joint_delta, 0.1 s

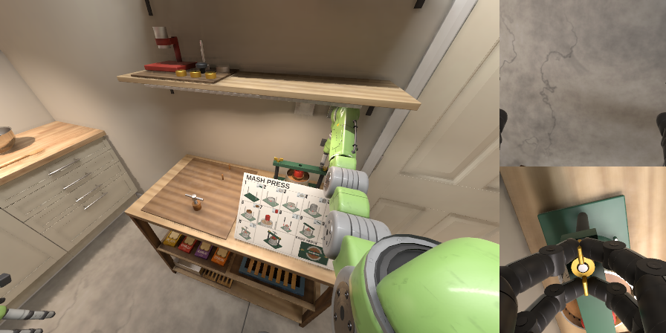R joints 38 67 10 38 116 153 -54, 568 -580 1066, 0 1 -100, -66 75 1, 0, tips 18 -8 146, 18 5 146, -18 9 146, -18 -5 145. L joints 50 -4 60 67 135 142 138, 421 539 958, 27 6 -96, -49 -85 -19, 126, tips 18 74 147, 18 -74 147, -18 -74 147, -18 74 147. Torso joints 708. Base. Head -20 39. Camera 114 -30 1566, 73 -26 -63, -34 -94 0

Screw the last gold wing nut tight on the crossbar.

R499521464516499502630500t500527483i500461470m500459470r500536472 L499500499501500499501500 B500500500 E499500
